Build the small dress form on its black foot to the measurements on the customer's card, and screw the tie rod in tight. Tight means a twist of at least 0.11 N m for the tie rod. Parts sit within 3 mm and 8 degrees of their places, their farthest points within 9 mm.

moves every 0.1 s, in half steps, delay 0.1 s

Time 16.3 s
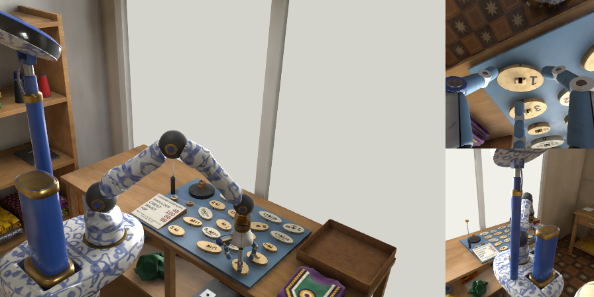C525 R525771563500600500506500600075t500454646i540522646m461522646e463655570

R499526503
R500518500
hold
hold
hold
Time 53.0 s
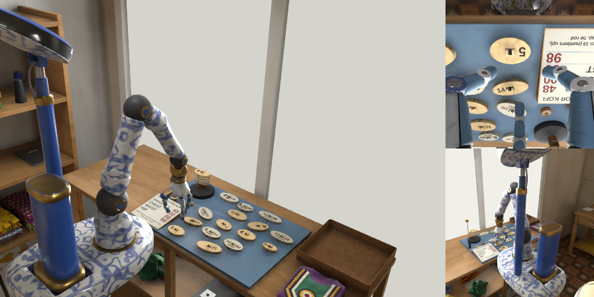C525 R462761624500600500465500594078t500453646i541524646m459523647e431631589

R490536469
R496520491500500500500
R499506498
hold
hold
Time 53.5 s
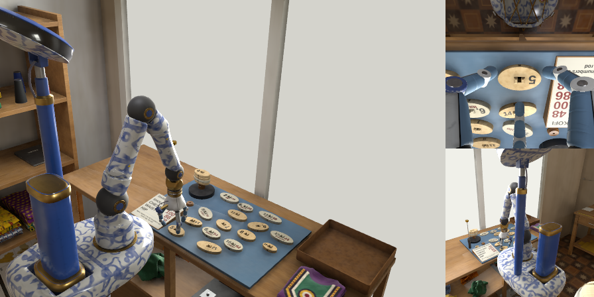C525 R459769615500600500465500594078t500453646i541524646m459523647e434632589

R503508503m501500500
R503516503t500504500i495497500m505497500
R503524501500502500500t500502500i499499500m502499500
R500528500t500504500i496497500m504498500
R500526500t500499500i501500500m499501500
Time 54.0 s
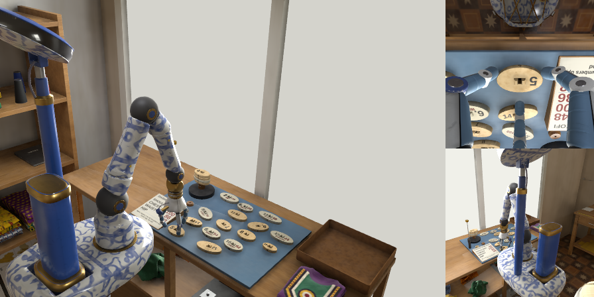C525 R460772615500600500466500594073t500455646i538522646m462522647e437634592

R500520500t500499500
R500510500
hold
R500500500
hold
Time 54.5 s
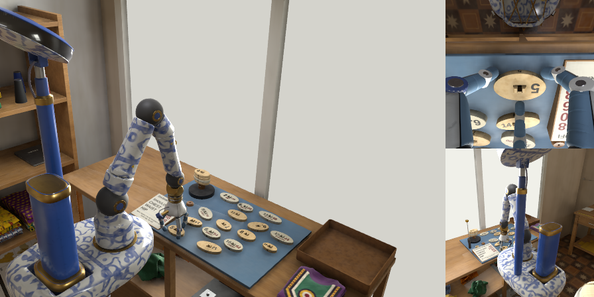C525 R459776615500600500466500594074t500455646i539522646m461523647e440637595

Rt500503500i498499500m502498500
Rt500508500i493496500m507496500
Rt500512500i490494500m510494500
Rt500511500i490494500m510494500
Rt500502499i497498499m504498499
Rt500504498i493496498m508495497
R500498500
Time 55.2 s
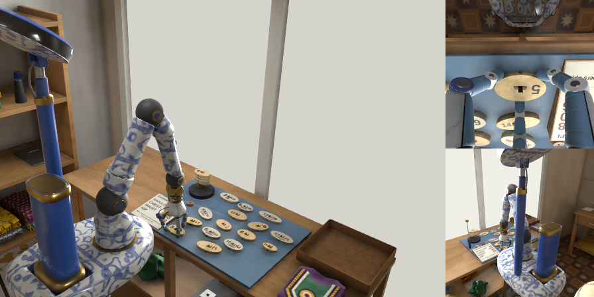C525 R459776615500600500466500594060t500463647i533519647m467520647e440637595

R501484502i493497498m507496498
R502466506e470484484
R509442524
R518426551
R529430581
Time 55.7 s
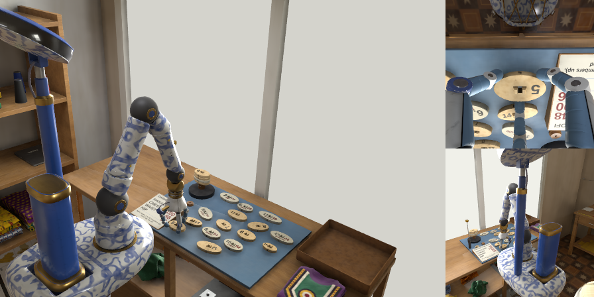C525 R460769617500600500466500594060t500463646i533518646m467519646e434633592

R536444604
R540454615
R540460620
R540462620
R542462619
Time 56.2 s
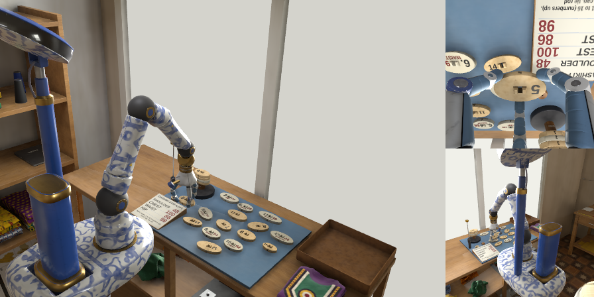C525 R470755644500600499466500594060t500463646i533518646m467519646e434635597

R542462619
R542462619i493499498
R542464619
R541464617
R539468611
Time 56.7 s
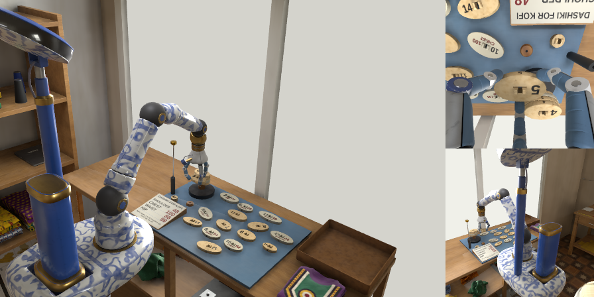C525 R480745676499600499466501594060t500463646i533519646m467519646e441647614

R536476598
R525490570
R513504540
R507506517
hold
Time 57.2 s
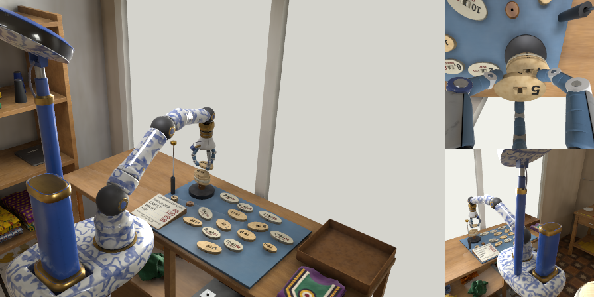C525 R488741698499600499466501594060t500463646i533519646m467519646e447666628

Ri494497499
hold
hold
R494504500
R487510499500498500500
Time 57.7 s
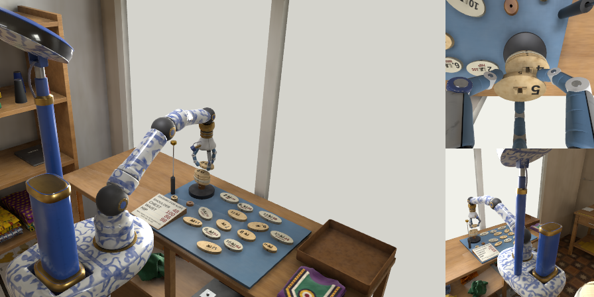C525 R488741698500600500466500594060t500463646i533519646m467519646e447666628

R478518498
R475526497500498500500
R482526498
R493522498
R500516500
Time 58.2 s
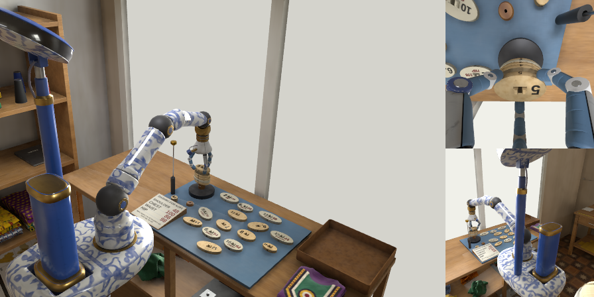C525 R483746698500600500464500593060t500463646i533519646m467519646e445664628

R500512500
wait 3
Rt500503500i495498500m506497499
R500498500t500501500i498499500m502499500
Rt500499500i501500500m499500500
Rt500499500i501501500m499501500
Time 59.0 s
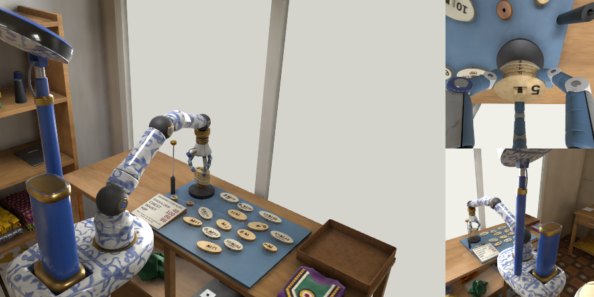C525 R483749698500600500464500593061t500462646i533519646m466519647e445665628

Rt500498500i502501500m498501500
Rt500498500i502502500m498501500
R500496500t500494500i505503500m495503500
R500492500t500494500
R501482497
R505470496i502501500
R516454487
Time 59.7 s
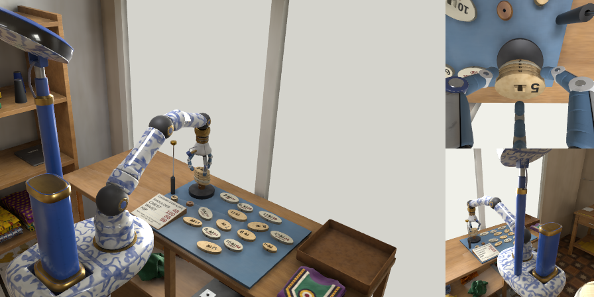C525 R483747698500600500464500593074t500455646i539522646m461522647e445664628

R536450475t500499500
R563470458500498500500
R586500445
R596528439
R596546439
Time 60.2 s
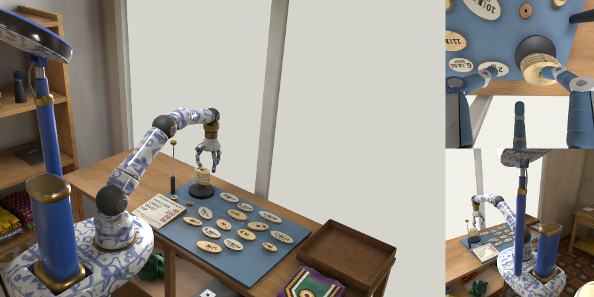C525 R496739690500600500464500593076t500454646i539523646m460523647e451662623

R595556442499498498500
R593562442
R593566442
R590566444500498500500
R581566449
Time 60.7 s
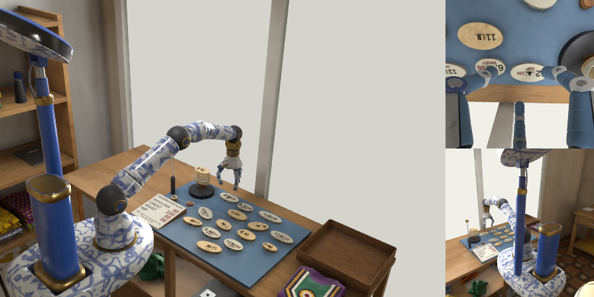C525 R521754674500600500463500593076t500454646i539523646m460523647e465672618

R567564457
R541554473501500497500
R519538488
R506518498
R502504499
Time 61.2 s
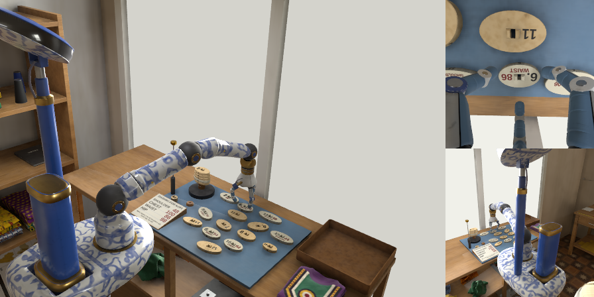C525 R535769665500600500462499592076t500454646i539523646m460523647e474686615

hold
hold
R498508501t500502500i499499500m502499500
R498516501t500504500i496498500m505497500
R497524499498502501500t500502500i499500500m501499500
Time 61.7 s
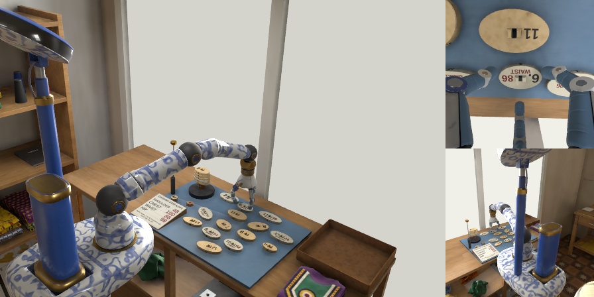C525 R536771665500600501462500592075t500454646i539523646m460523647e474686616

R497526499
R498524501m499501500
R500520500
R500512500
hold
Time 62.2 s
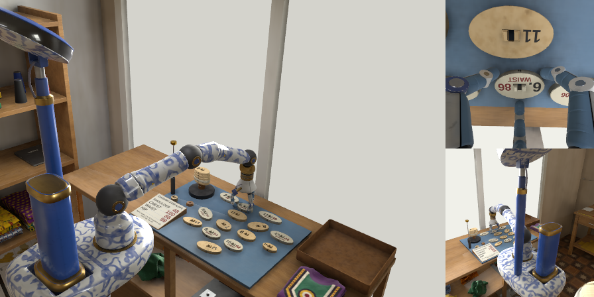C525 R535777665500600500463500593072t500456646i538522646m462522647e475689616

hold
Rt500502500i498499500m502499500
Rt500508500i493496500m507496500
Rt500512500i490494500m510494500
Rt500511500i490494500m510494500
Rt500501500i498499500m503498499
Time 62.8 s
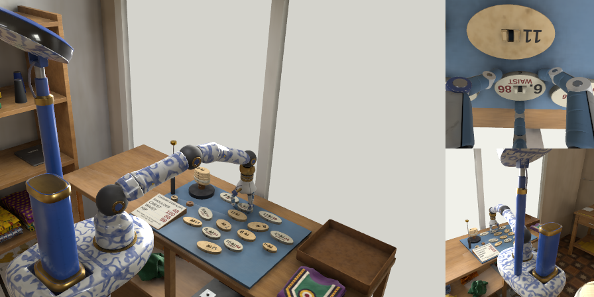C525 R535777665500600500463500593060t500463646i533519646m467519647e475690616

Rt500503498i494496498m507496497
R500498500t500504498i493496498m508495497
R500488500m507496498
R498472501i494498498
R488448507
